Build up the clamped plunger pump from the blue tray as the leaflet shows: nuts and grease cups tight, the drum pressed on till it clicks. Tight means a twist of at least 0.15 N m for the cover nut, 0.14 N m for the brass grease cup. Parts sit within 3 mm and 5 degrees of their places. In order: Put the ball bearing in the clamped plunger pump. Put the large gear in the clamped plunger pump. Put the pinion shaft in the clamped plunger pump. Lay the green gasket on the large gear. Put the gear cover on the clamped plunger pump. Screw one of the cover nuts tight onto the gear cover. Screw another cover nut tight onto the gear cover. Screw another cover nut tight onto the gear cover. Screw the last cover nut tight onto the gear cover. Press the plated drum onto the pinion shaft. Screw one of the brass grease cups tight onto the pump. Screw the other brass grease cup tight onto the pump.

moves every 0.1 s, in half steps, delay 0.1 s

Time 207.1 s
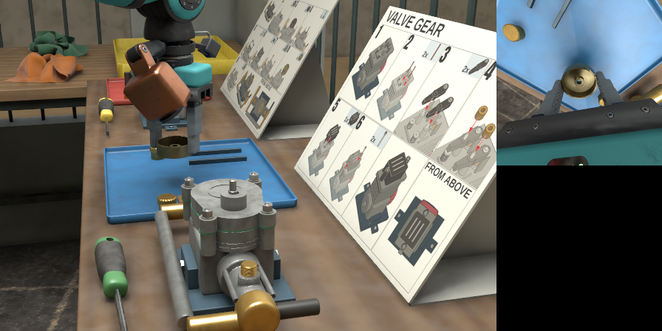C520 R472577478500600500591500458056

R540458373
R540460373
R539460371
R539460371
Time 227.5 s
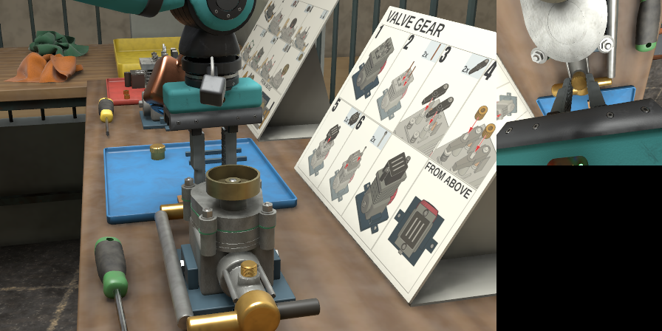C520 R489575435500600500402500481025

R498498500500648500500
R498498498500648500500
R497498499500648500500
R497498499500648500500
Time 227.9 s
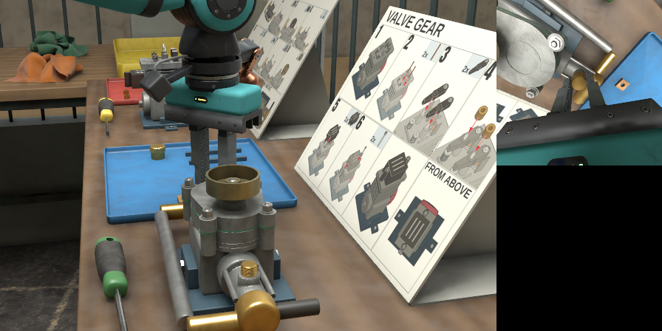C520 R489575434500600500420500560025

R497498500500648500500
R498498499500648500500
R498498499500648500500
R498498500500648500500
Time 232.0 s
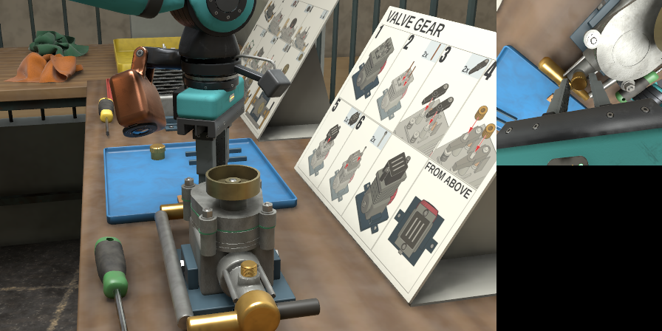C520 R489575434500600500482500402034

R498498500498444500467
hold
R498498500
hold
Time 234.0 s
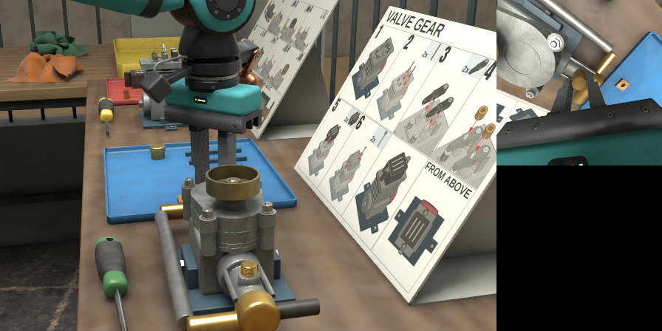C520 R489575435500600500420500560025

R497498500500648500500
R498498499500648500500
R496498499500648500500
R496498500500648500500
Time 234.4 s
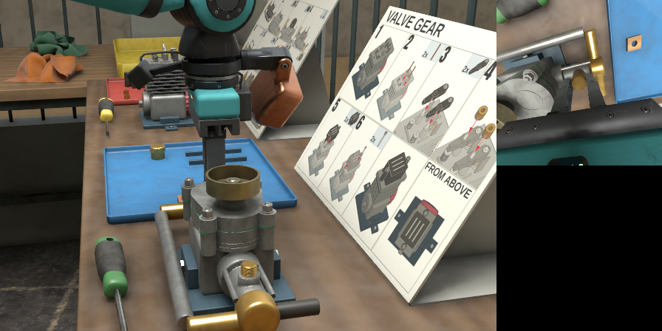C520 R489575434500600500491500600025

R498498500500650500500
R497498499500648500500
R497498499500642500500
R497498500500602500500
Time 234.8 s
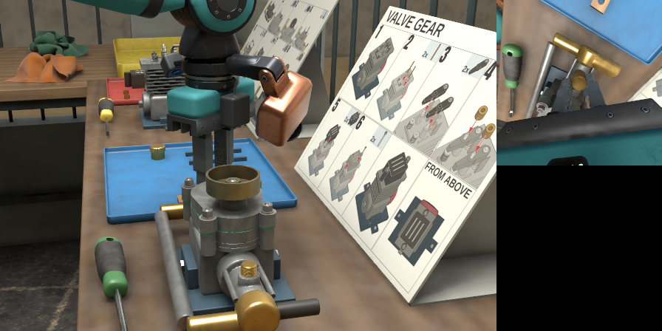C520 R489575434500600500568500573025

hold
R497498501500520500500
hold
hold
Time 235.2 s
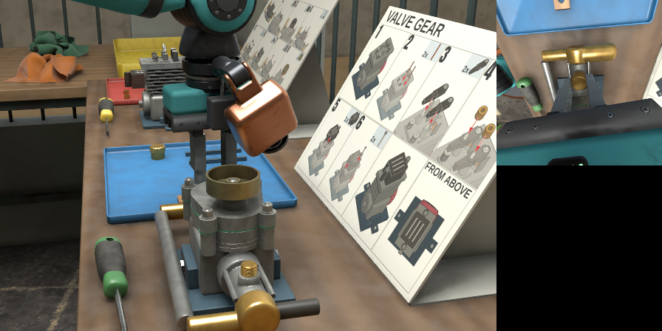C520 R489575434500600500593500537025

hold
R498498499502498501510
R498498499502498501509
R498498499
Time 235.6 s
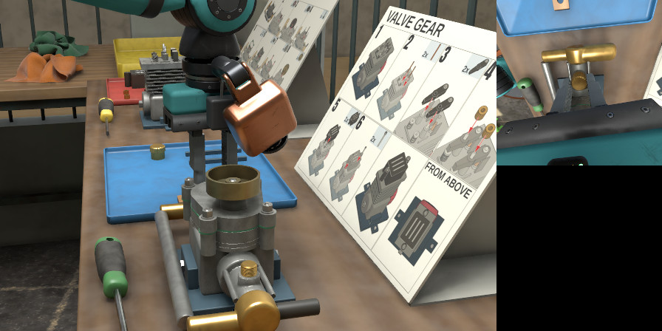C520 R489575434500600500593500536035

R498498499500500500500
R498498499501476498500
R498498499501430498500
R498498499500388500500
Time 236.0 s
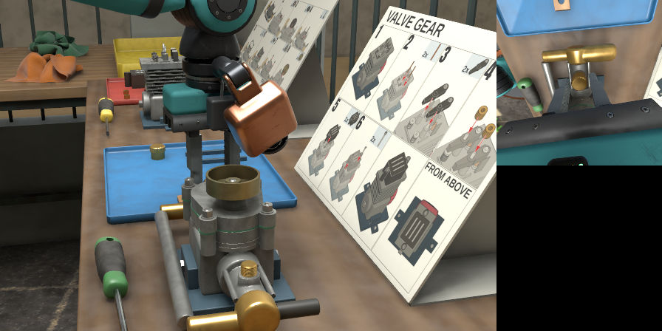C520 R489575434499600500593500537034

R498498499500362500500
R498498499500354500500
R497498500502352499500
R497498499502352499500
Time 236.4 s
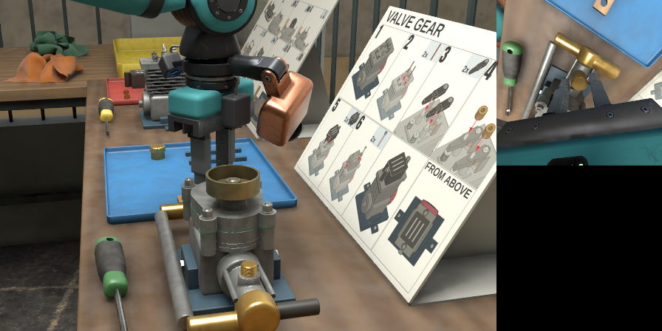C520 R489576434500600500548500588034

R498498501500352500500
R500498498500352500500
R500498500500352500500
R498498499500352500500
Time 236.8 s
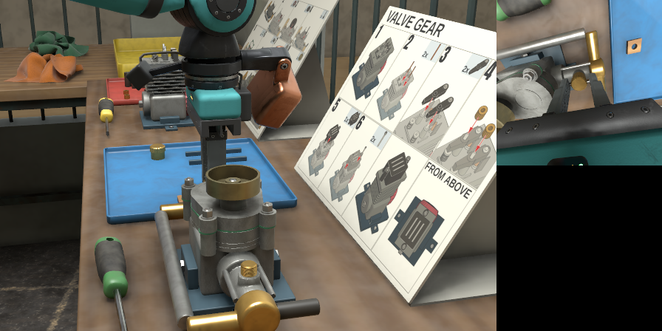C520 R489576435500600500467500594034

R498498499500352500500
R499498499500352500500
R499498498501352502500
R499498498501352502500
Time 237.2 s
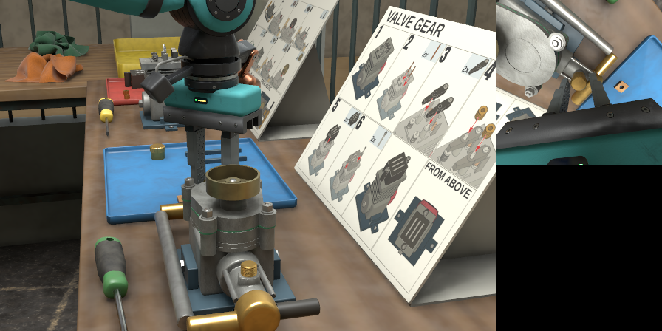C520 R489576435500600499408500538034

R498498498500352500500
R498498500500352500500
R498496500500352500500
R498498499500352500500
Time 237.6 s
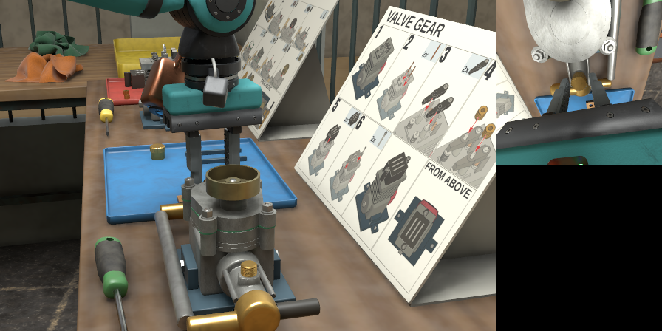C520 R489576434500600500410500457034

R498498499500352500500
R499498498500352500500
R500498500500352500500
R500498500498376501500
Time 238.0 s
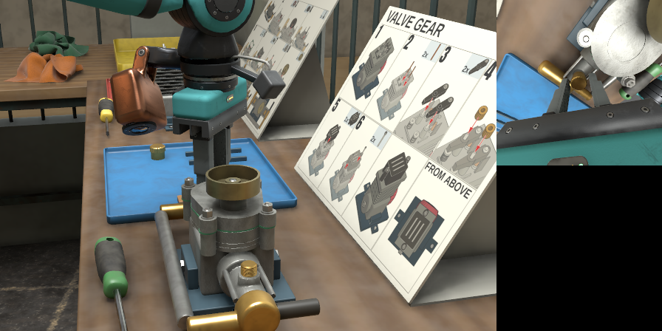C520 R489576434500600500462500408034

R498498500498422500500
R498498500500464500467
R498498500500490500500
hold
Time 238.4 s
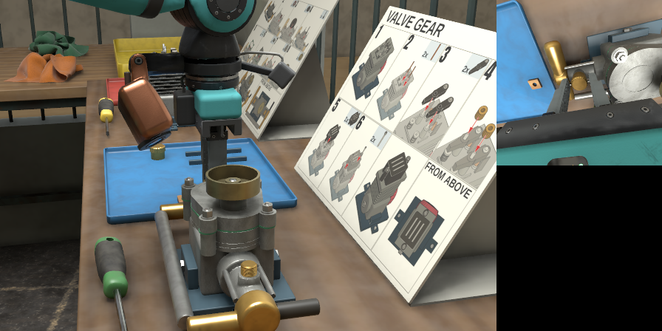C520 R489576435500600500525500403034

R498498499
R498498499500526500500
R498498499500570500500
R498498500500612500500
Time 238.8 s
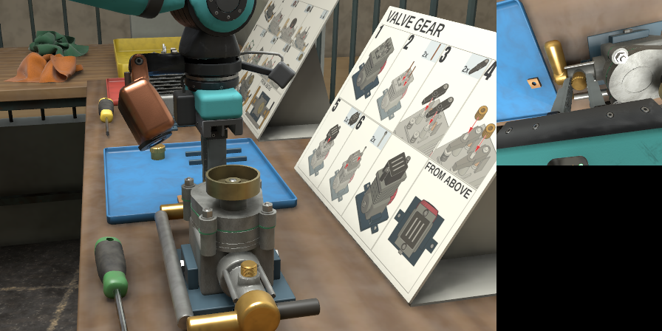C520 R489576434500600500525500403025

R498498500500638500500
R498498500500646500500
R498498498500648500500
R497498499500648500500
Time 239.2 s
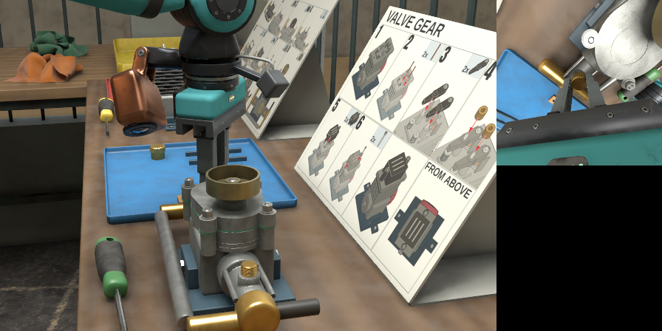C520 R489576434500600500458500409025

R497498500500648500500
R498498499500648500500
R498498499500648500500
R498498499500648500500
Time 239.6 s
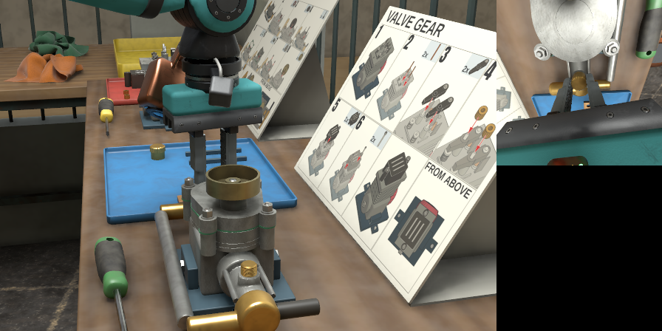C520 R489576434500600500404500471025

R498498500500648500500
R498498500500648500500
R497498499500648500500
R497498499500648500500
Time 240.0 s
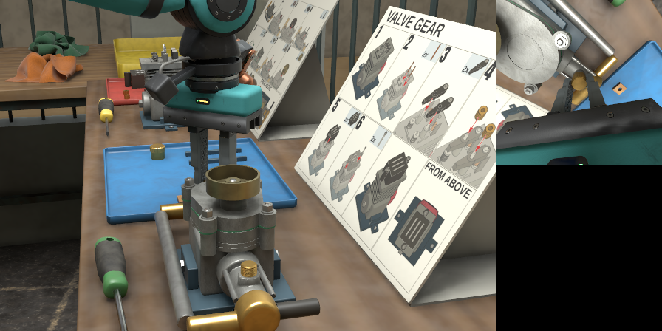C520 R489576434500600500414500551025

R497498500500648500500
R498498499500648500500
R498498499500648500500
R498498500500648500500
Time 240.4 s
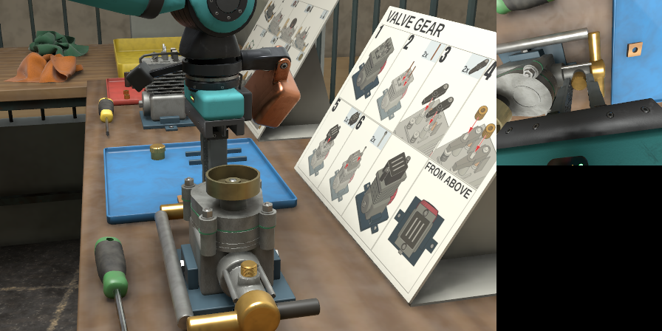C520 R489576434500600500481500598025

R498498500500648500500
R498498500500648500500
R497498499500648500500
R497498500500624500500
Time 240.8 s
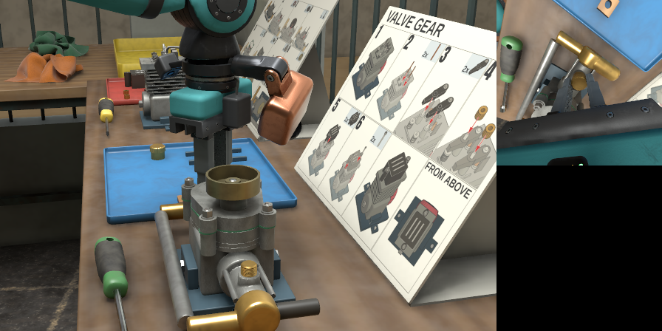C520 R489576434500600500560500580025

R497498500500580500500
hold
hold
hold
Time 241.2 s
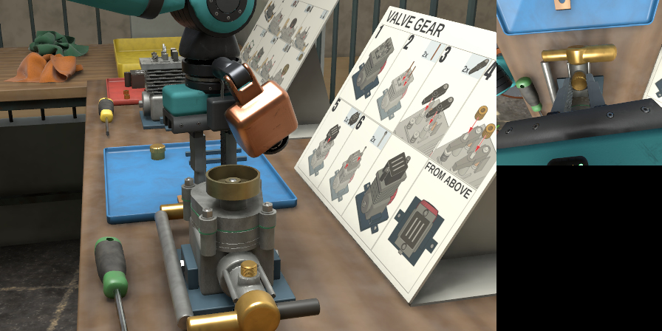C520 R489576434500600500593500537025

hold
R498498499500500500510
R498498499500498500509
hold
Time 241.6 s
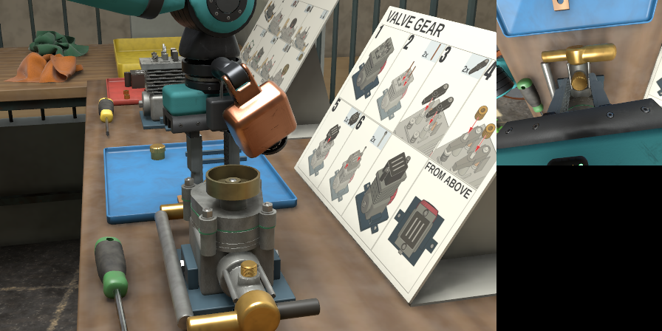C520 R489576434500600500593500536035

hold
R498498499500494500500
R498498499500466500500
R498498499500434500500
